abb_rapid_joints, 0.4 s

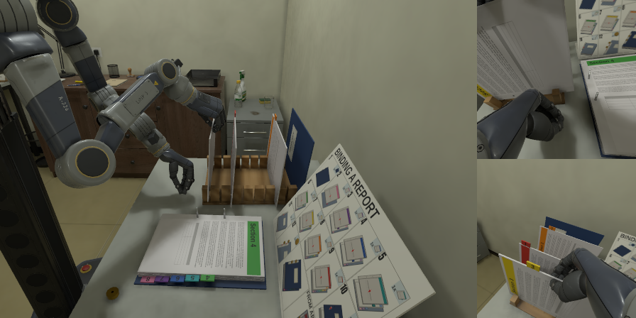R joints 35 29 -74 106 5 -73 68, 502 -28 237, 15 40 -91, 97 -23 5, 0, tips 16 42 122, 20 55 125, 4 55 124, -12 54 121, -27 54 109. L joints 19 16 -84 82 -10 -55 85, 381 -104 50, -7 -39 -92, -99 -6 10, 0, tips 15 -42 124, 22 -51 126, 4 -49 125, -12 -51 122, -28 -53 109. Torso joints 680. Base. Camera 339 -854 561, 26 84 -48, 96 -29 1
T_ROB_R: MoveAbsJ [35.3,28.6,-73.6,106.2,4.6,-72.6,68.4], vmax, fine, tool0;
T_ROB_R: g_MoveTo 0.0;
T_ROB_R: Set_thumb [15.6,42.2,122.2];
T_ROB_R: Set_index [20.0,55.4,124.9];
T_ROB_R: Set_middle [3.7,55.2,123.7];
T_ROB_R: Set_ring [-12.5,53.9,121.3];
T_ROB_R: Set_little [-27.5,54.0,108.9];
T_ROB_L: MoveAbsJ [18.7,15.9,-84.0,81.5,-10.4,-54.6,85.2], vmax, fine, tool0;
T_ROB_L: g_MoveTo 0.0;
T_ROB_L: Set_thumb [14.7,-41.6,123.6];
T_ROB_L: Set_index [21.5,-51.3,125.5];
T_ROB_L: Set_middle [3.8,-49.3,125.0];
T_ROB_L: Set_ring [-12.3,-50.9,121.8];
T_ROB_L: Set_little [-27.8,-52.7,109.3];
Set_torso [679.8];
Set_base [0.0,0.0,0.0];

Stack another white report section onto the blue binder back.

T_ROB_R: MoveAbsJ [36.3,41.2,-64.8,110.8,27.0,-81.3,58.9], vmax, fine, tool0;
T_ROB_R: Set_thumb [16.8,60.4,114.1];
T_ROB_R: Set_index [20.0,40.9,119.2];
T_ROB_R: Set_middle [4.7,50.0,122.6];
T_ROB_R: Set_ring [-12.4,52.5,120.1];
T_ROB_R: Set_little [-27.2,53.6,108.8];
T_ROB_L: MoveAbsJ [18.7,15.8,-84.1,81.5,-10.5,-54.6,85.3], vmax, fine, tool0;
T_ROB_L: g_MoveTo 0.3;
T_ROB_L: Set_thumb [15.4,-44.4,123.2];
T_ROB_L: Set_index [21.3,-49.1,124.7];
T_ROB_L: Set_middle [3.8,-48.8,124.8];
T_ROB_L: Set_ring [-12.3,-50.8,121.8];
T_ROB_L: Set_little [-27.7,-52.7,109.3];
